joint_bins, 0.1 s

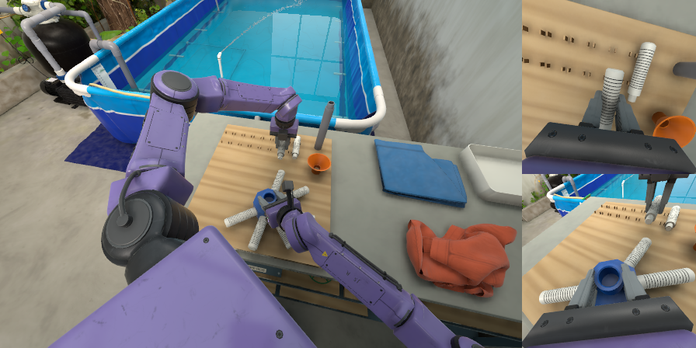R joints 54 -1 89 93 12 48 24, 355 292 95, 26 80 -54, 95 -31 0, 44. L joints 105 59 53 80 76 75 35, 567 435 84, 9 7 -99, 60 -80 0, 26. Torso joints 769. Base. Head 47 53. Camera 101 54 677, 41 44 -80, 73 -68 0

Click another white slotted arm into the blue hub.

123 124 127 128 106 144 140 92 135 139 124 150 116 132 144 1 128 128 128 128 128 128
